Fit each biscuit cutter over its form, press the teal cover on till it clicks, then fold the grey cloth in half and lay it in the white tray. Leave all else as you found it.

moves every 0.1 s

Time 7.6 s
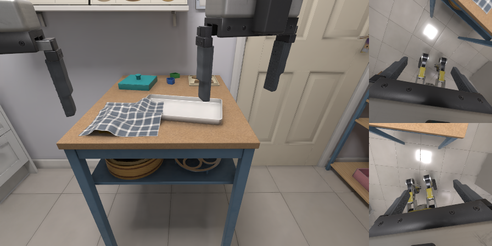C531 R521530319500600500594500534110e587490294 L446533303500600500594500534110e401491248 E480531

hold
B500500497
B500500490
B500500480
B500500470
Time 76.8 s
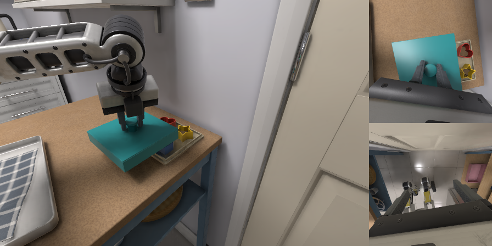C531 R589542271500600500587500451110e612498204 L468564347483592535590500544029e407521314 E528531

L503499497
hold
hold
hold
L504500504
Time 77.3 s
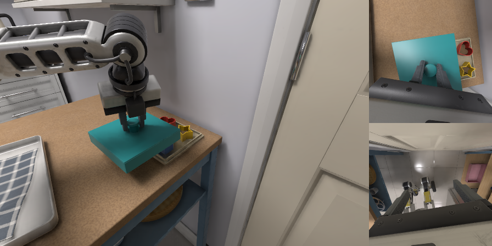C531 R589542271500600500587500451110e612498204 L468563347483592535590500544029e407520314 E528531

L509500509
L517500517
L523500524
L527501527
L527501527
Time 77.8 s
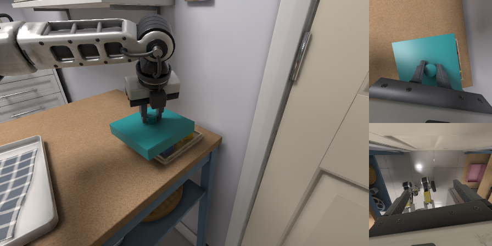C531 R589542271500600500587500451110e612497204 L478564356483592534590501544029e417517320 E528531

L523502523
L518503518
L510505510
L504508504
L500511501
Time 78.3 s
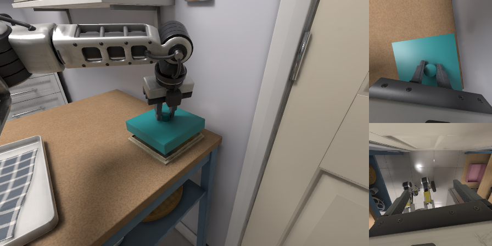C531 R589542271500600500587500451110e612498204 L486567364483592535590500544029e426517324 E528531

L500513500e501501501
L500513499
L500511499
L499508500
L500504500
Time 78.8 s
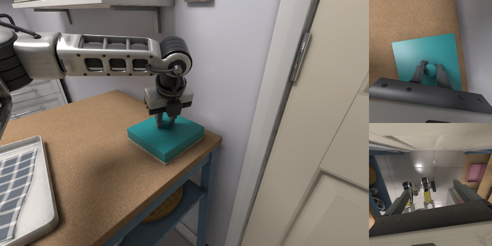C531 R589542271500600500587500451110e612498204 L486573364483592535590500544029e426519324 E528531

L500501500
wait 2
L500502500
L500503500
L500505500
L500508500
L500510500
L500513500
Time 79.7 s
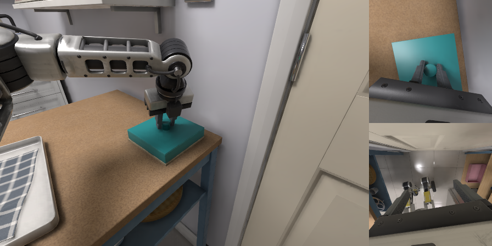C531 R589542271500600500587500451110e612498204 L486574365483592535590500544029e426519325 E528531

L500513500
L500515500
hold
hold
L500515499498499499500
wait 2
L501516499498499499519
hold
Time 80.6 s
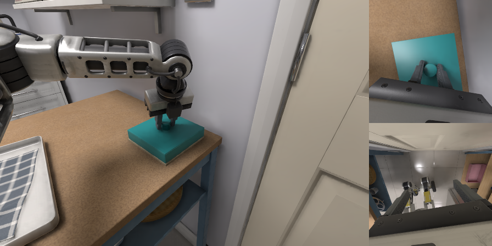C531 R589542271500600500587500451110e612498204 L486574364483592535590500544044e426520325 E528531

hold
L498513500
hold
L499510499
L499507497
L501500495
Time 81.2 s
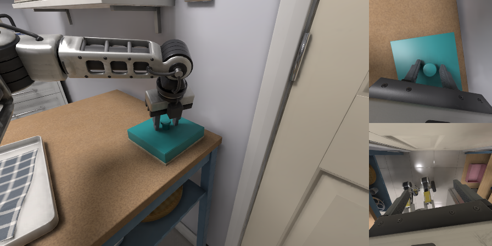C531 R589542271500600500587500451110e612498204 L486574364483592535590500544047e426519325 E528531

L502492492
L503485492
L503482494
L502486496
L502491497
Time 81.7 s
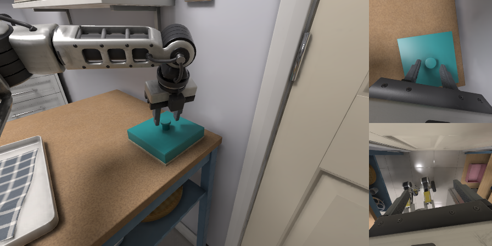C531 R589542271500600500587500451110e612498204 L487567360483592534590500545048e427517324 E528531

hold
hold
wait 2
B500500505
B499500514
B498500525
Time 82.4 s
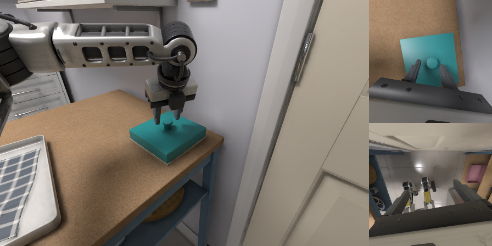C531 R589542271500600500587500451110e612498205 L488567360483592534590500545048e426516324 E528531

L499500500 B497500535
B496500544
R500500501 L499500500 B495500553
L499500500 B495500560
R499500501 L499500500 B495499567
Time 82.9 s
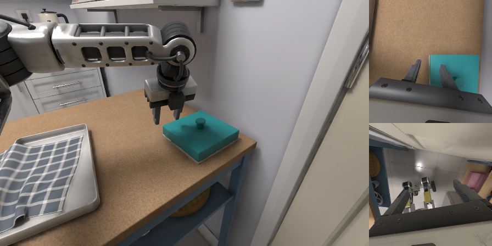C531 R589542271500600500587500451110e612498204 L487567360483592534589500545048e427517324 E528531

L499500500 B494499572
B493500576
B493500579
B493499581
B494499581
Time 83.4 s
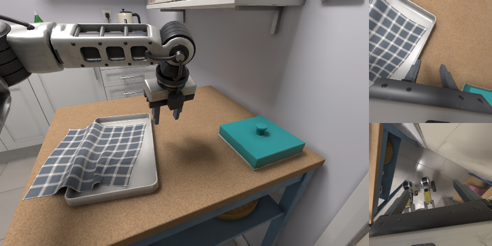C531 R588542271500600500587500451110e612497207 L487566360483593534590500545048e423517321 E528531

L500500500 B494500580
B494500578
B493500574
B494499569
B495499562
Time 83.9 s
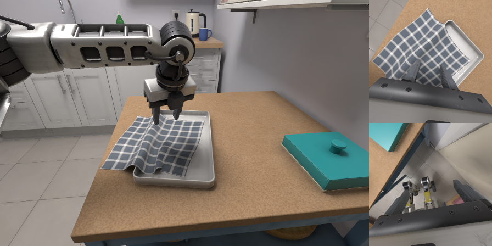C531 R588542271500600500587500451110e612497207 L487567360483593534590500545048e424517322 E528531

B496500555
L501500500 B496500547
B497500538
R501500499 B497500528
L501500500 B498500518
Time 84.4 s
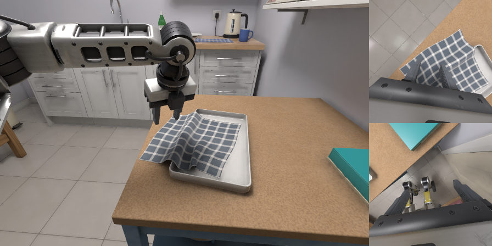C531 R589542271500600500587500451110e612497204 L487567360483593534590500545048e426517324 E528531

R500500499 L501500500 B499500508
B501500509
B502500520
B502500536
L499500500 B502500551
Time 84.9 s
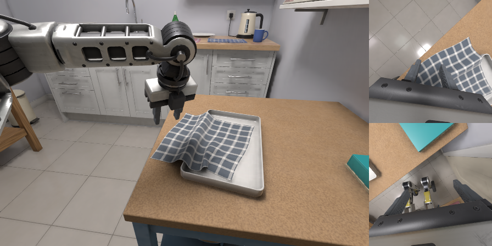C531 R589542271500600500587500451110e612498206 L487567360483592534589500545048e425516323 E528531

R500500501 L499500500 B503500562
L499500500 B504500568
B504500570
L499500500 B504501569
B503501564
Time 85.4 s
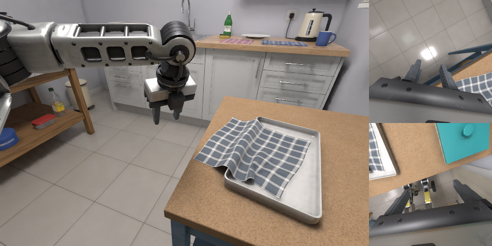C531 R589542271500600500587500451110e612498204 L487566360483592534590500545048e426517324 E528531

B503500555
B502500542
L502500500 B501500527
R500500499
L502500499
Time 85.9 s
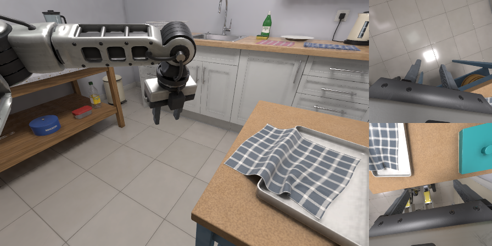C531 R589542271500600500587500451110e612498204 L487567360483593534590500545048e427517324 E528531

hold
L500500500
hold
hold
hold
R500501501500503500460 L506500500499499499493
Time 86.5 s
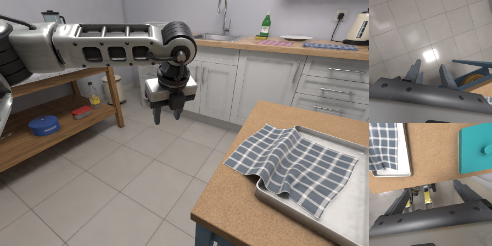C531 R589542271500600500587500451110e612498204 L488567360483592534590500545048e427517324 E528531

R500501503500507500460 L514501499498498498500
R500503505500513500460 L527501498496496497500
R499504507500519500470 L537502497495495496500
R499505508500524500500e501501509 L547502497494493494500
R499505510500527500500e500500509 L553502497493492493500
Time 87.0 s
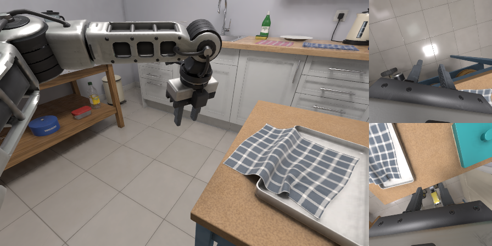C531 R588544274500600500570500429040e612497206 L503567359487596526585498552041e441516328 E528531

R500506511500529500500e497496508 L556503496492492493500
R499506510500529500500e496495508 L556503496492492494500
R499505510500529500500e500501509 L556502497492492494500
R499505510500529500500e500502510 L555503496492492494500
R499506510500528500500e498498509 L551507497492492494500
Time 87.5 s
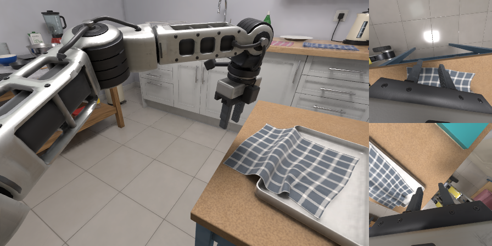C531 R588547279500600500529500404040e611496212 L530568357494599510577498564041e469519327 E528531

R498506510500528500500e495494508 L545509497493493495500
R499506511501529500500e498499509 L534511498495495497500
R499505511501529500500e500503510 L522512499497497498500
R499505510500529500500 L511509500499498498500
R499506510500529500500 L504506501
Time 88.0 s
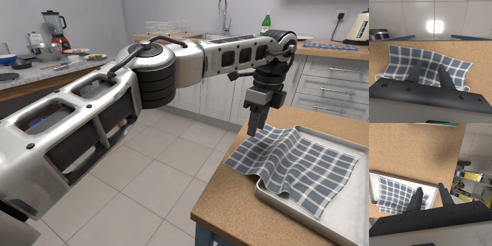C531 R587550285500600500471500404040e609495217 L549574356500600499570501572041e486525322 E528531

R499506510500529500500
R499506510500528500500e499501510
R499505510500528500500e499502510
R499505510501529500500e497499509
R499506511501529500500
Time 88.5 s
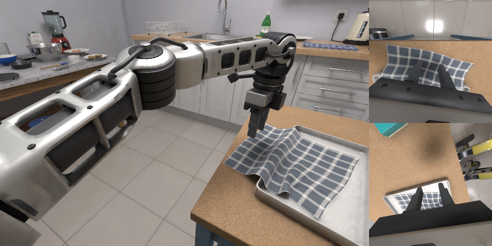C531 R587553291500600500426500433040e608495222 L549575356500600500570500572041e486525322 E528531

R499506511500529500500e499502511
R499506510500529500500e499503511
R499505510500528500500
R499505510500528500500
R499506510500529500500e498503510
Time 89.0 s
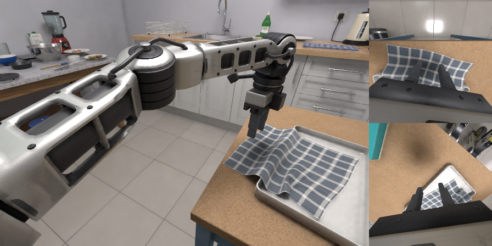C531 R586556296500600500403500475040e606495227 L549575356500600500570500572041e486525322 E528531

R499506510500529500500e499505510
R499506510500529500500
R498505511500529500500
R499505511501528500500e498503510
R499506510501528500500e499504510
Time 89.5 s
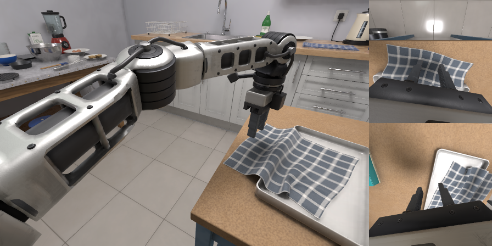C531 R586559302500600500406500533040e605496233 L549575356500600500570500572041e486525322 E528531

R499506510500529500500e496501510
R499505510500529500500e494499510
R499505510500529500500e498505510
R499506510500529500500e498506510
R499506511500529500500
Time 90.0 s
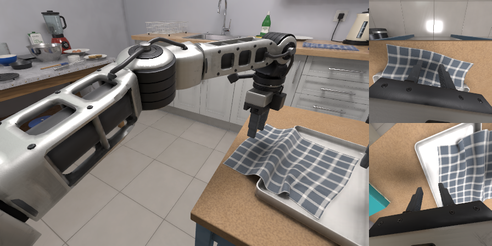C531 R585562307500600500432500573040e603498238 L549575356500600500570500572041e486525322 E528531

R499506511500528500500
R499506510500528500500e498505510
R499506510500529500500e498506510
R499505510500529500500e495503509
R499505510500529500500e493501509
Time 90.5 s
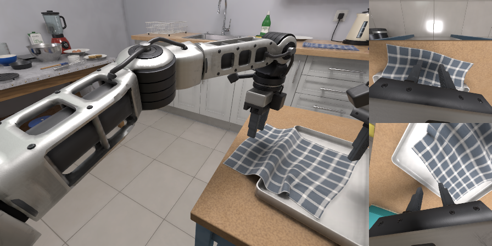C531 R585565313500600500484500599040e600499244 L549575356500600500570500572041e486525322 E528531

R499505510500529500500e497506510
R499506511500528499500e498507510
R499506511500528499500e494503510
R499506510500529500500e493501509
R499506510500529500500e497507508
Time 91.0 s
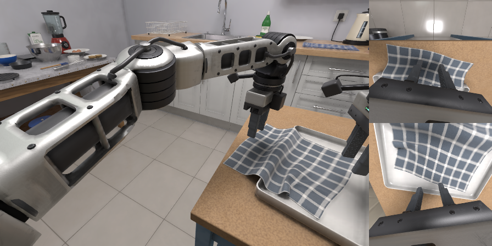C531 R584568319500600500537500593040e598501249 L549575356500600500570500572041e486525322 E528531

R499507509500526500500e499509508
R499508508500523500500
R499509506501517500500
R499509504501511500500
R500508502500506500500
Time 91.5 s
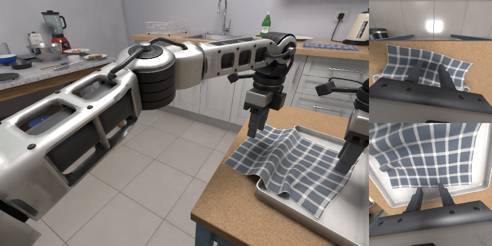C531 R584572322500600500567500574040e597504253 L549575356500600500570500572041e486525322 E528531

R500506501
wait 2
R500500500
hold
L500501500
R500502500 L500503500
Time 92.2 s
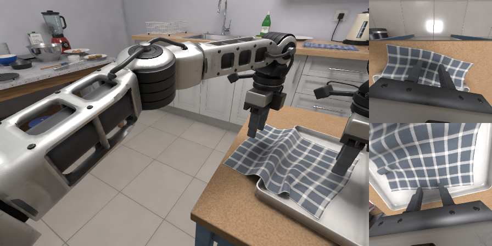C531 R584574323500600500570500572040e596505253 L549575356500600500570500572041e486525322 E528531

R500505500 L500506500
R500511499 L501510501
R500514499 L501513501
R500515499 L501515501
R499515500 L500515501
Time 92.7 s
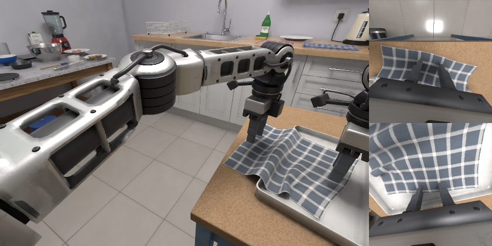C531 R583579322500600500570500572040e597507254 L550580356500600500570500572041e486528323 E528531

R499512500 L500512501
R499509500 L501509501
R500506500 L500506500
L500504500
R500504500 L500502500
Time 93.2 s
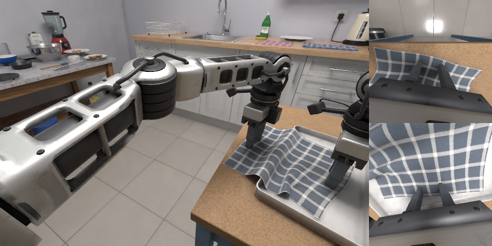C531 R583584323500600500570500572040e597509255 L550585357500600500570500572041e486530323 E528531

hold
hold
L500503500
R500503499
L500504500
L500505500
hold
R501503500
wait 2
R500503501500500500490 L499505501500500500490
R499504501500500500490 L499505502500500500490
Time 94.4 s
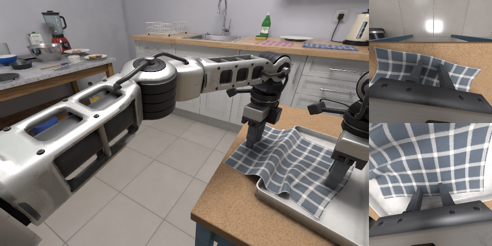C531 R583584323500600500570500572030e598509255 L550585357500600500570499572031e486530324 E528531

R498504502500500500490 L498505502500500500490
R498504502500500500490 L498505503500500500490
R498504502500500500490 L498505503499500500490
R498504502500500500490 L498505503499500501490
R498504503500500500491 L497505503500500501495
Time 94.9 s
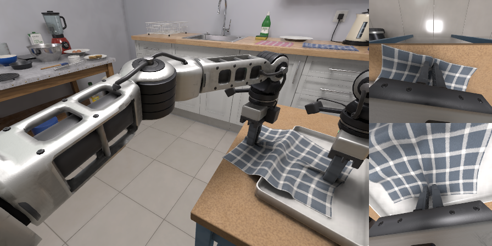C531 R582584324500600500570500572010e597509256 L549585358500600500570500572011e486530324 E528531

R498504503499500500495 L497505503500500500495
L497505503
R498503502 L498504503
R500501501 L499501501
R501497499 L501497499
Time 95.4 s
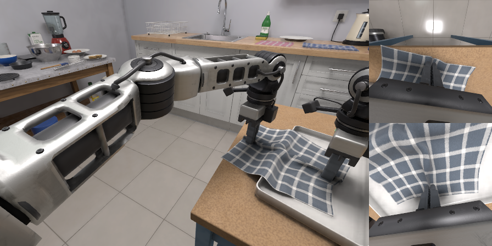C531 R582584324500600499570500571002e596509257 L548584358501600500570500572003e485530324 E528531

R503492497 L503491497
R504487496 L504485496
R503488496 L503486496
R502492497 L502490498
R501496499 L502495499
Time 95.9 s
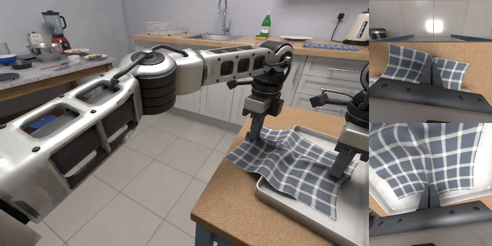C531 R583579322500600500570500572002e597507254 L550579357500600500570500572003e486527323 E528531

L501498499
hold
hold
R501496500502499500500 L499496500500499500500
R502491501504498500500 L498491500500498500500
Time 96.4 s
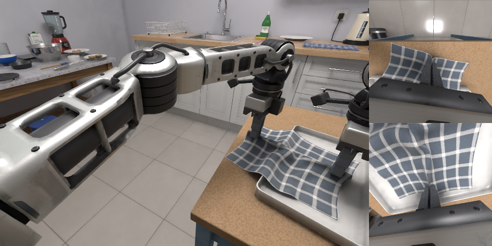C531 R583578322500600500569499572002e597506253 L550578357500600500569500572003e486527322 E528531

R503482502507497501500 L497482499500497500500
R504475502510495501500 L496475498500495500500
R505469502513494500500 L495469497500494500500
R505465503515493499500 L494465496500493500500
R506463505517492499500 L493463496500492501500
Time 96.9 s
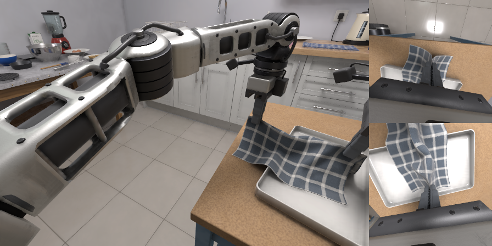C531 R585564324499598520563485577002e602500243 L548564355500600500562500578003e484520322 E528531

R506463505517492499500 L494463495500492501500
R504466505515493499500 L496467495500492500500
R503471505513494499500e505494481 L496472496500493500500
R502480504510495499500 L497480497500495500500
R502488502507497499500 L499488497500497500500
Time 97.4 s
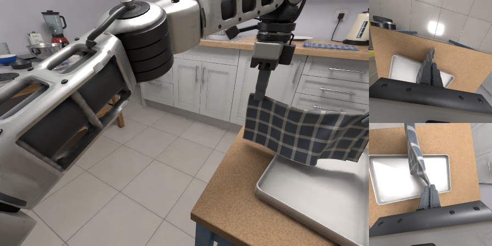C531 R588548326497590544553464577002e606497231 L545548353500600500552500585003e485512319 E528531

R501494501 L499494499
hold
hold
hold
hold
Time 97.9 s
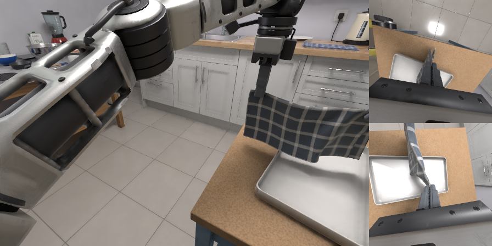C531 R588546326497588547551461576002e607497230 L545546353500600500551500586003e485511318 E528531

hold
hold
hold
hold
hold
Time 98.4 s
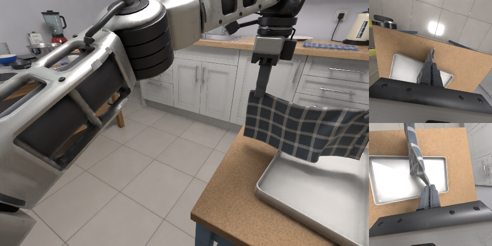C531 R588546326497588547551461576002e607497230 L545546353500600500551500586003e485511318 E528531

hold
R501500503500498499500 L499500498500498500500
R502500505500495497500 L498500495500494500500
R503500509501491495500 L496500492500490500500
R504500512501487493500 L495500488500485500500
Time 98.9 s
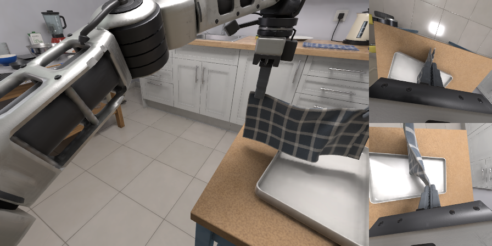C531 R588546328497588547546459579002e606498232 L544546351500600500546500589003e482511320 E528531

R505500516501484491500 L494500485500481500500
R505500518501481490500 L493500483500479500500
R503500519501480489500 L494499482500478500500e485492502
R502500520501481489500 L496500481499478500500
R501500520501481489500 L498500481499478500500
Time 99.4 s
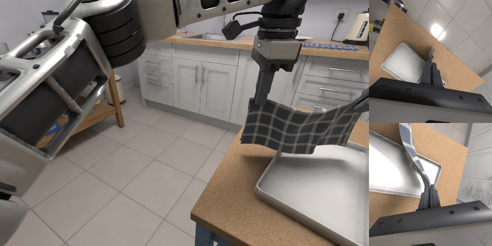C531 R591546338497588548507453588002e604501241 L541546342500600500507500600003e474507322 E528531

R500500520501481490500 L500500481500478500500
R497500519501481490500 L501500481500478500500
R495500519501480489500 L502500481500477500500
R494500519501480489500 L504500482500477500500
R493500519501481489500 L506500482500478500500
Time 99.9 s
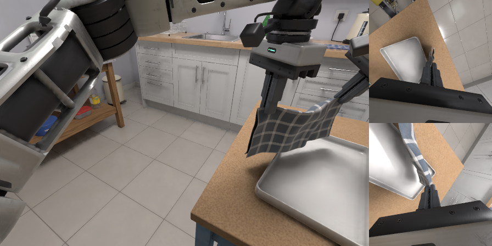C531 R589546348497588547466454582002e599505251 L542546332500600501466499594003e472505321 E528531

R491500518501481489500 L508500482499478500500
R489500517501481490500 L509500483499478500500
R490501516501481490500 L510501484500479500500
R490504514500483491500 L510504486500481500500
R493509510499486494500 L509509488500485500495
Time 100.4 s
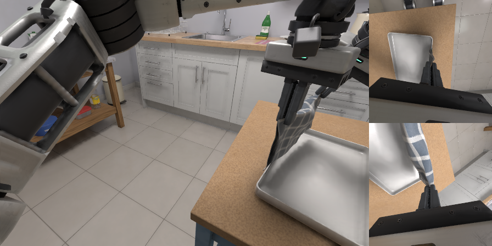C531 R584547357497588547433463565002e591509260 L547547323500600500432500574003e475502318 E528531

R497514505499490497500 L508514490500489500500
R502519499498494500500 L509520491500494500500
R506523495496497503500 L509523492
R511525492495499504500 L511525491e509506499
R513524489495499504500 L513524489
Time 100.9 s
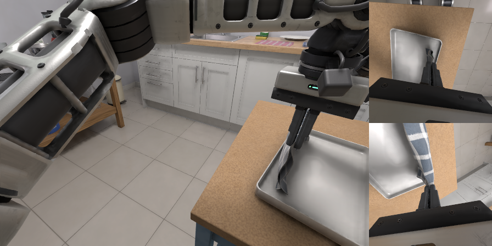C531 R585557356491591541427466559002e592515262 L552557318500600500425500566002e480505318 E528531

R515523486495499504500 L515523487
R515523486495499505500 L515523487
R516523486494499505500 L515522487
R516523487494499504500 L516522486
R515522487495499504500 L516522486
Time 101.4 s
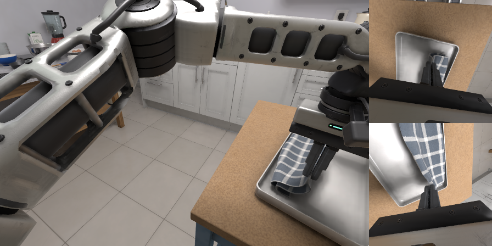C531 R593568350483593533428466560002e598522260 L559568311500600500425500566002e488510316 E528531

R515521487495499504500 L515522487
R514519487496499504500 L514519488
R512516489496499503500 L512516489
R512512490497499502500 L511512490
R509510492498499502500 L510510492
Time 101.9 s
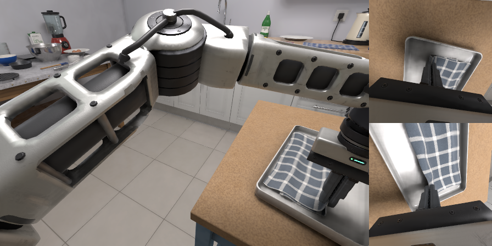C531 R601579343476594525429466562002e601527258 L567579304500600500425500566002e496515313 E528531

R508507493 L508507493
R506505494499500501500 L506505495
R505504496 L504504496
R503503498499500500500 L503503497
hold
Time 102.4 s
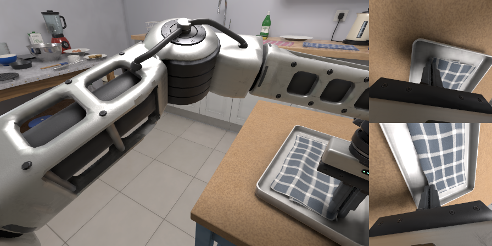C531 R604582340474594523430466562002e603529257 L570582302500600500425500566002e499517311 E528531

L500501500
hold
R500500500
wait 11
R499497501 L500497500
R499492501501500500500 L499492501
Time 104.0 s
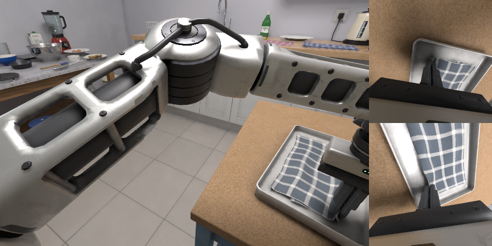C531 R604581340475594523429466562002e603529257 L570581302500600500425500566002e499517311 E528531

R498485502503500499500 L498485502
R497479503504501498500 L497479503
R495473504505501497500e502481493 L495473504
R493470505505501497500 L493470506
R491468507506501497500 L491468508
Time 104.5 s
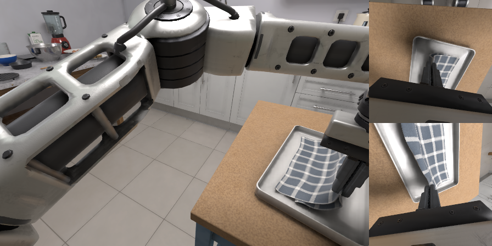C531 R601568342479593531429464560002e604522254 L567568304500600500425500566002e496511311 E528531

R489468510506501496500 L489468510
R487467512507501496500 L487467511
R485467513507501497500 L486467513
R485469513507501497500 L485469514
R483471515507501497500 L483471514
